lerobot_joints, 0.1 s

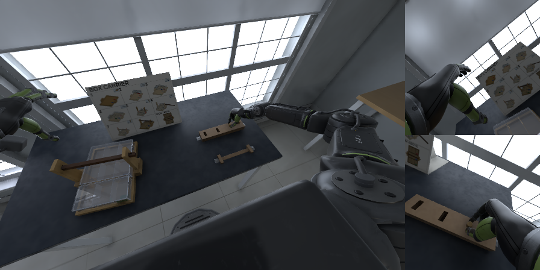R joints 53 62 -79 77 90 -25 12, 536 -363 49, -1 31 -95, 100 1 0, 4, tips 15 32 125, 16 58 126, 6 44 66, -10 41 59, -21 41 54. L joints 55 83 -52 123 39 -34 53, 521 309 357, 56 -12 -82, -80 17 -57, 96, tips 15 20 118, 21 -114 120, 4 -114 121, -13 -115 117, -28 -112 97. Torso joints 460. Base. Camera 92 -25 660, 56 -20 -81, -34 -94 0
{"right_j1.pos": 52.9, "right_j2.pos": 62.1, "right_j3.pos": -79.3, "right_j4.pos": 76.6, "right_j5.pos": 90.2, "right_j6.pos": -24.8, "right_j7.pos": 11.6, "right_grip.pos": 4, "right_thumb_x.pos": 15.1, "right_thumb_y.pos": 31.6, "right_thumb_z.pos": 124.6, "right_index_x.pos": 16.0, "right_index_y.pos": 57.9, "right_index_z.pos": 126.1, "right_middle_x.pos": 6.3, "right_middle_y.pos": 43.9, "right_middle_z.pos": 66.5, "right_ring_x.pos": -9.8, "right_ring_y.pos": 41.1, "right_ring_z.pos": 59.4, "right_little_x.pos": -21.4, "right_little_y.pos": 40.9, "right_little_z.pos": 54.0, "left_j1.pos": 54.6, "left_j2.pos": 83.5, "left_j3.pos": -52.5, "left_j4.pos": 123.5, "left_j5.pos": 39.1, "left_j6.pos": -34.1, "left_j7.pos": 52.5, "left_grip.pos": 100, "left_thumb_x.pos": 15.4, "left_thumb_y.pos": 19.8, "left_thumb_z.pos": 118.5, "left_index_x.pos": 21.3, "left_index_y.pos": -113.5, "left_index_z.pos": 119.6, "left_middle_x.pos": 4.0, "left_middle_y.pos": -114.3, "left_middle_z.pos": 120.7, "left_ring_x.pos": -12.9, "left_ring_y.pos": -114.6, "left_ring_z.pos": 116.7, "left_little_x.pos": -28.2, "left_little_y.pos": -111.9, "left_little_z.pos": 96.9, "t1.pos": 460.2, "forward.pos": 0.0, "left.pos": 0.0, "turn_left.pos": 0.0}

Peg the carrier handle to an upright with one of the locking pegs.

{"right_j1.pos": 53.7, "right_j2.pos": 63.0, "right_j3.pos": -79.1, "right_j4.pos": 78.0, "right_j5.pos": 89.2, "right_j6.pos": -25.7, "right_j7.pos": 13.1, "right_grip.pos": 0, "right_thumb_x.pos": 15.9, "right_thumb_y.pos": 37.8, "right_thumb_z.pos": 123.2, "right_index_x.pos": 16.8, "right_index_y.pos": 51.9, "right_index_z.pos": 124.4, "right_middle_x.pos": 6.2, "right_middle_y.pos": 43.7, "right_middle_z.pos": 66.1, "right_ring_x.pos": -9.8, "right_ring_y.pos": 41.2, "right_ring_z.pos": 58.9, "right_little_x.pos": -21.0, "right_little_y.pos": 41.0, "right_little_z.pos": 54.0, "left_j1.pos": 54.6, "left_j2.pos": 83.5, "left_j3.pos": -52.5, "left_j4.pos": 123.5, "left_j5.pos": 39.1, "left_j6.pos": -34.1, "left_j7.pos": 52.5, "left_grip.pos": 100, "left_thumb_x.pos": 14.9, "left_thumb_y.pos": 20.2, "left_thumb_z.pos": 119.0, "left_index_x.pos": 21.4, "left_index_y.pos": -113.8, "left_index_z.pos": 119.2, "left_middle_x.pos": 4.1, "left_middle_y.pos": -114.2, "left_middle_z.pos": 120.8, "left_ring_x.pos": -12.9, "left_ring_y.pos": -114.6, "left_ring_z.pos": 116.6, "left_little_x.pos": -28.2, "left_little_y.pos": -112.7, "left_little_z.pos": 96.4, "t1.pos": 460.2, "forward.pos": 0.0, "left.pos": 0.2, "turn_left.pos": 0.0}
